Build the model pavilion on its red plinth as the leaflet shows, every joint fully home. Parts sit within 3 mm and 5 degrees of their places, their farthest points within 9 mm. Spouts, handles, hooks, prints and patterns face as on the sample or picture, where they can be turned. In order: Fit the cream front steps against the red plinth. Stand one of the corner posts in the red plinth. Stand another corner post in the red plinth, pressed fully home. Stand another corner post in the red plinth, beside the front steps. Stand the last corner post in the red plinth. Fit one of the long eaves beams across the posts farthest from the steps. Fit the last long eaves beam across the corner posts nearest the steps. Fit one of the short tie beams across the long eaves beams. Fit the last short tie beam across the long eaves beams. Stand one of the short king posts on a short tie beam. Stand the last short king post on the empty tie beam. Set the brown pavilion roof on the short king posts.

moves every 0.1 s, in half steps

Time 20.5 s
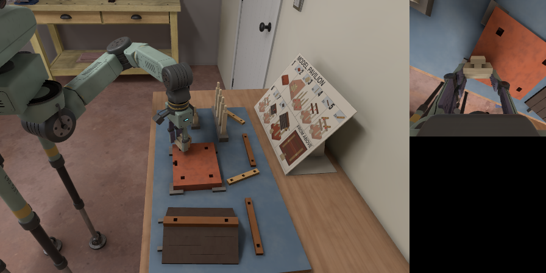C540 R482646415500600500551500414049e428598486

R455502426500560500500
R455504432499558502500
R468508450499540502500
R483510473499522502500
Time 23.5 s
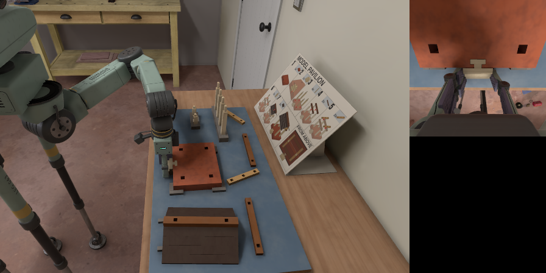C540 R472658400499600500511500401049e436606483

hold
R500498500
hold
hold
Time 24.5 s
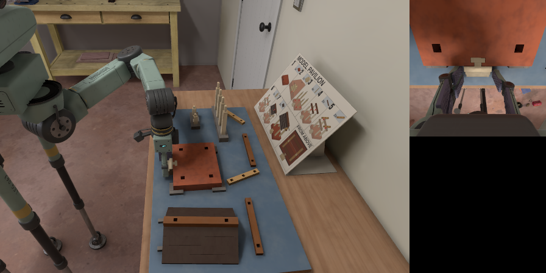C540 R472655400500600500511500401061e436604482

R505422507500500497500
R522412524502500488500
R539414540503500481477
R552422553502502476500
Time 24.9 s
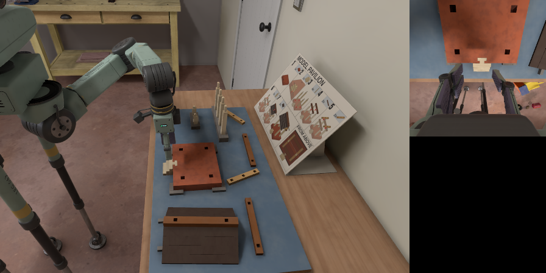C540 R476638404507600500510500401060e432597483

R563430562503502471500
R567452569504500467500
R572472576505500465500
R577488580505500463500
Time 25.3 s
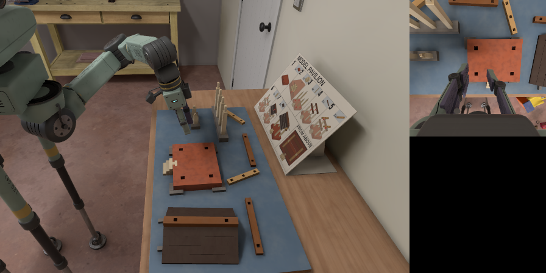C540 R491626419529596502510499400038e424597488

R578496581505500463500
R577500580504500461500
R575500578504500461500
R566502568505500465500
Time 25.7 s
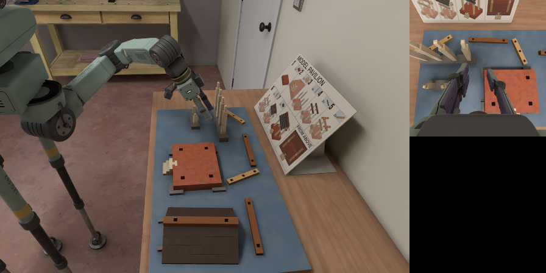C540 R507626436554584504509499400038e415606494

R548504548505500475500
R529506527503500484500
R512506510
R502506501
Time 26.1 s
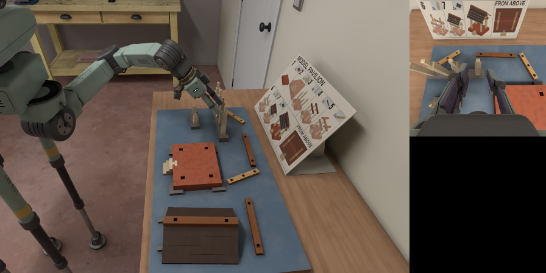C540 R514626443564577506509500400038e412610496

R498506499
hold
R500504500
hold
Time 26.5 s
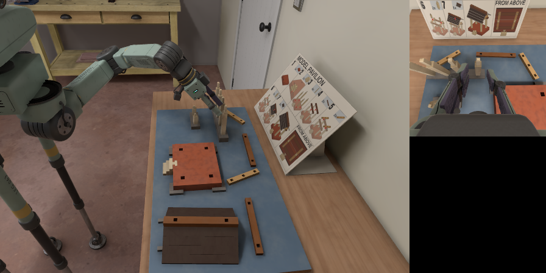C540 R514627443564577506509500400038e412611496

hold
hold
R514516499
R528534500498500499500
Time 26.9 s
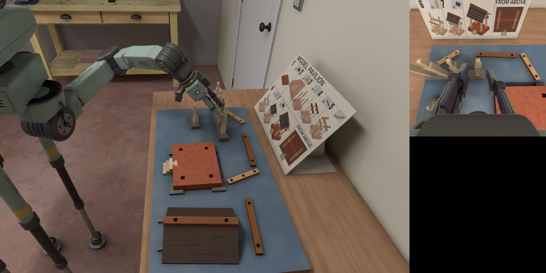C540 R516630443564577506509500400038e412611496

R536542504
R533540504
R524528502
R516518500500502500462
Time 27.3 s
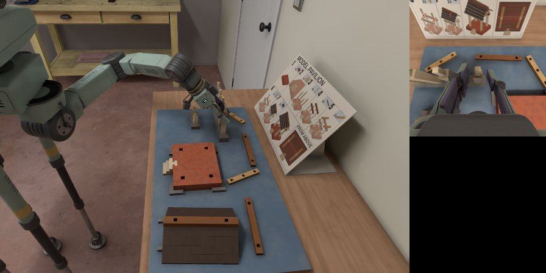C540 R522637443564577506509500400038e416615495

R507510501
R502504501500500500500
R500500500
hold
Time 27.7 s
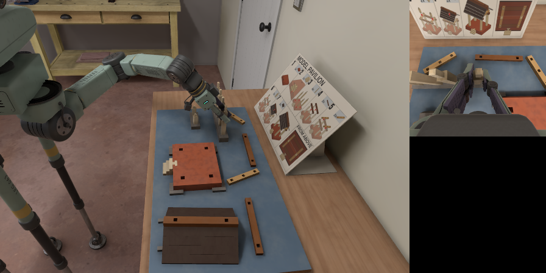C540 R523638443564577505509500400016e416616495

hold
R500488500
R500472500
R498454496
